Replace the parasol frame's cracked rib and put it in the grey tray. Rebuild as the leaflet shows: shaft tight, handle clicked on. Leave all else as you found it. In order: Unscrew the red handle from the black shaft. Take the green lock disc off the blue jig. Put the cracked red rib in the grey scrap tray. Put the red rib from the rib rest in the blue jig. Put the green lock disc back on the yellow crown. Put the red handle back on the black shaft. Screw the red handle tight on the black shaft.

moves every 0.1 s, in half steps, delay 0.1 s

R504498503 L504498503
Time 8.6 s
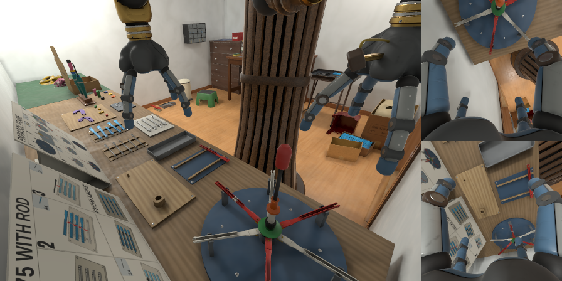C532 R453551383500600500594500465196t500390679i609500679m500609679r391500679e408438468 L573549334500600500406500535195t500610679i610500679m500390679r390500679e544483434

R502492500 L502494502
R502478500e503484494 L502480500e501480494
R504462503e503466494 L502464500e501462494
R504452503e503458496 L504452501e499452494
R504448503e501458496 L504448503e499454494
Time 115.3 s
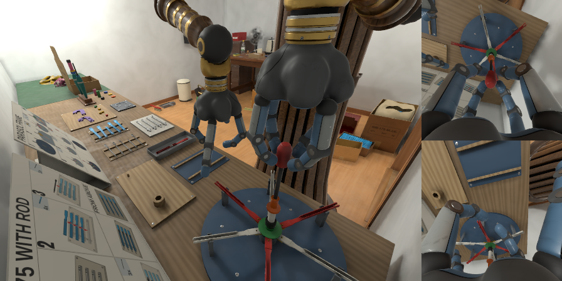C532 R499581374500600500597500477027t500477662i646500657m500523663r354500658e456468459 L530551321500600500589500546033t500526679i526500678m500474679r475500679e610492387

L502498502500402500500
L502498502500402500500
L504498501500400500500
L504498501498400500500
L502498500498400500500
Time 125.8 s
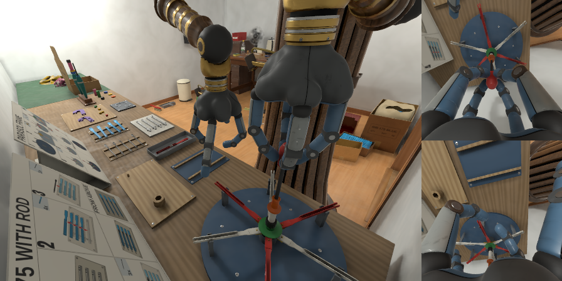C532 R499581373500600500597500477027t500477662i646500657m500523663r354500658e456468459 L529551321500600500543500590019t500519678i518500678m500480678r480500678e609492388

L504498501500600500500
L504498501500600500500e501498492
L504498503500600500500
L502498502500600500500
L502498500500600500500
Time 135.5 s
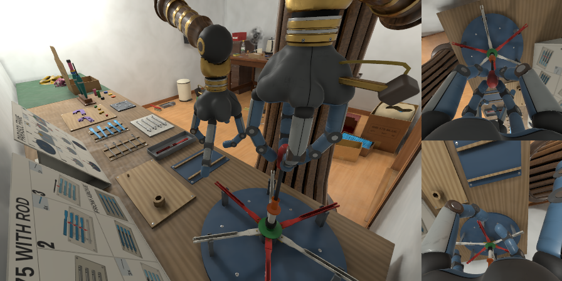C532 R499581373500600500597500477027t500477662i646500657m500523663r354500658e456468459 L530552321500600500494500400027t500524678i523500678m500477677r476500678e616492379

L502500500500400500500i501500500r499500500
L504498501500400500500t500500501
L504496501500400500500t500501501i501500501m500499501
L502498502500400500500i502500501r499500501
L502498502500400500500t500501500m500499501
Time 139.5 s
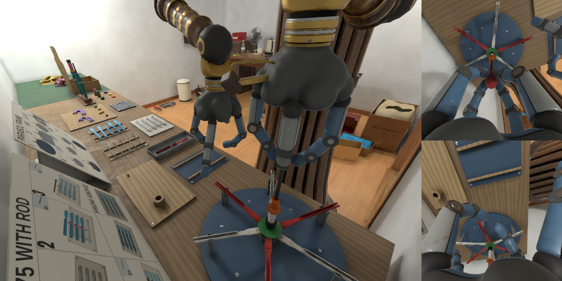C532 R499581373500600500597500477027t500477662i646500657m500523663r354500658e456468458 L529552321501600500419501558019t500518678i520500678m500480678r481500678e605491393

L502498500500602502500
L504498501500602500500
L502498500502600500500
L502498500502600500500
L502498500500600500500
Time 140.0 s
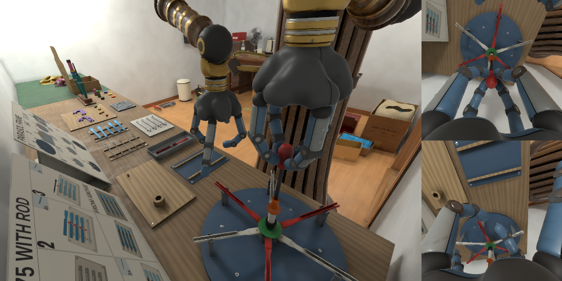C532 R499581373500600500597500477027t500477662i646500657m500523663r354500658e456468458 L529552321500600500501500600019t500518678i520500678m500480678r481500678e608492389

L504498503500600500500
L504498501500602500500
L504498501500602500500e500498490
L504498501500598500500
L502498502500596500500
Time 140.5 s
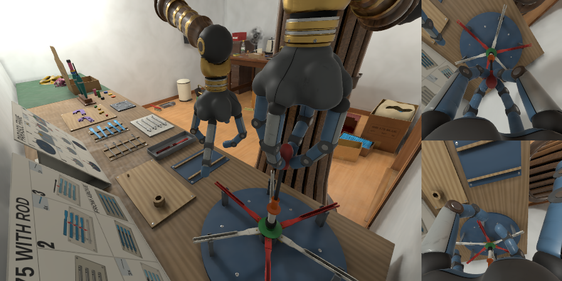C532 R499581373500600500597500477027t500477662i646500657m500523663r354500658e456468459 L529552321500600500582500557019t500518678i520500678m500480678r481500678e610492387

L502498500500596500500
L504498501500596500500
L504498503500596500500
L504498503500596500500
L502498500500598500500
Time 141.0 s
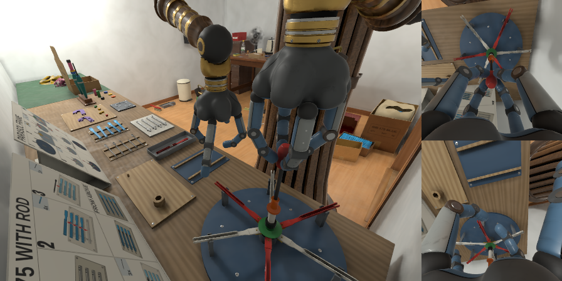C532 R499581373500600500597500477027t500477662i646500657m500523663r354500658e456468459 L529552321500600500595500469019t500518678i520500678m500480678r481500678e613492384

L502498500500600500500
L504498503500600500500
L504498503500600500500i481502489m503521488r522499487
L504500501500588500500t500486492i482504490r521496487
L504498501500552500500t500490495i489506494m508515492r516494491
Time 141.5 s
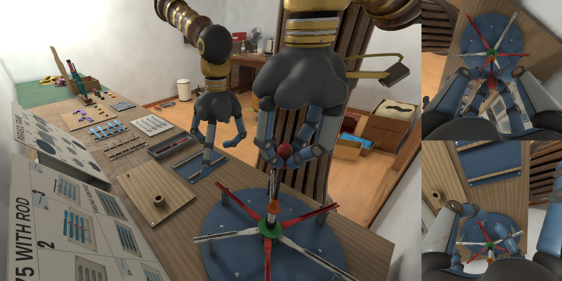C532 R499581373500600500597500477027t500477662i646500657m500523663r354500658e456468459 L529552321500600500534500406018t500518678i518496677m494480678r481505679e615492381

Lt500489494i487508493m509516491r517492490
Lt500488493i485508492m510519490r520492488
Lt500486492i483509490m510521488r522491487
Lt500490495i488504494m504514493r515496492
Lt500498499i497501499m501503499r503499499
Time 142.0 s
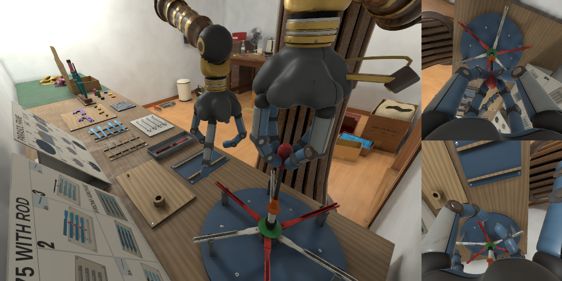C532 R499581373500600500597500477027t500477662i646500657m500523663r354500658e456468459 L529552321500600500527500404019t500518678i519497678m496480678r481504678e615492380

Lt500501500i500499500m499499500r499501500
L502500500t500502500i501500500m500499500r499500500
Li502500499m500498499r498500499
Lt500502499i503500499m500498499r498500499
Lt500507500i508501500m502493500r493498500
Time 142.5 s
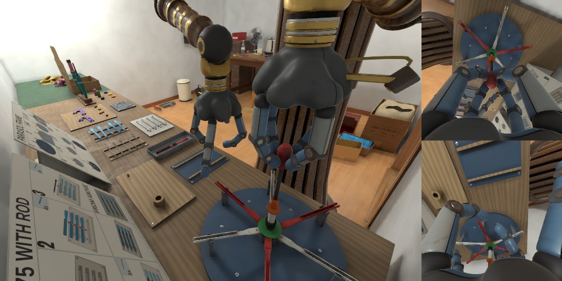C532 R499581373500600500597500477027t500477662i646500657m500523663r354500658e456468459 L529552321500600500527500404024t500521679i521496677m494477678r478504678e615492380

Lt500507500i507503501m504493501r494497501
Lm504496501r495497501
Lt500502500i502503501r498498500
L504492503t500504500i504502500m502497500r496499500
L504476503t500509500i510501500m501491500r491499500
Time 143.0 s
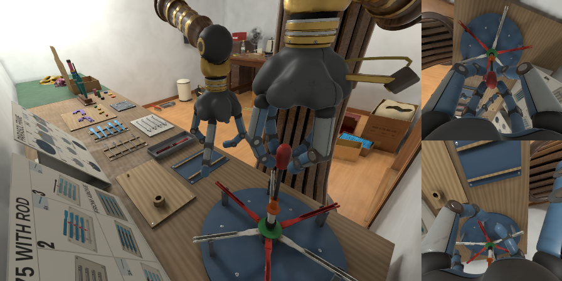C532 R499581373500600500597500477027t500477662i646500657m500523663r354500658e456468459 L529552321500600500527500404038t500529679i529500679m499471679r471501679e615492380

L505456505t500514500i514500500m501486500r486499500
L516432513t500513500i513500500m500487500r487499500
L534424529
L558446555t500503500m500496500
L570476569
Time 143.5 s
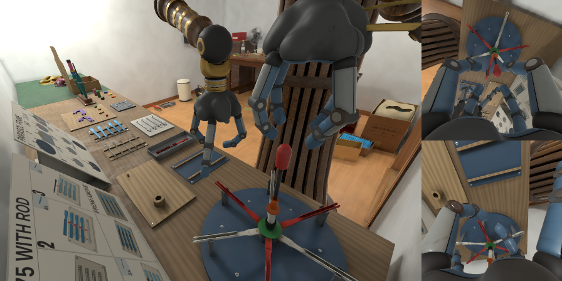C532 R499581373500600500597500477027t500477662i646500657m500523663r354500658e456468459 L536536327499600499527500404069t500545679i544500678m500456679r456500679e620495385

L556492555
L534498531501500496500
L518500513
L509500505
hold
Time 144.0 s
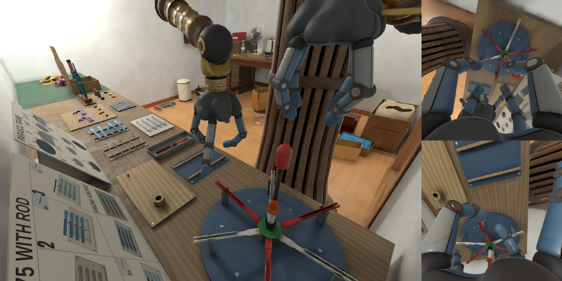C532 R499581373500600500597500476027t500477662i646500657m500523663r354500658e456468458 L544535335500600499527499404070t500545679i544500678m500456679r455500679e626498392

hold
hold
R504498503
L504500503
hold
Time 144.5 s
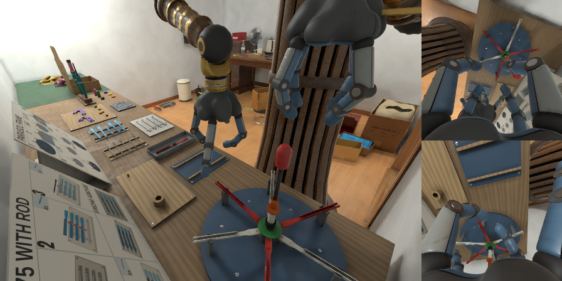C532 R499581374500600500597500477027t500477662i646500657m500523663r354500658e456468458 L545535336501600499527499404070t500545679i544500678m500456679r455500679e626498392

L502502502
hold
hold
L504498503
hold
hold
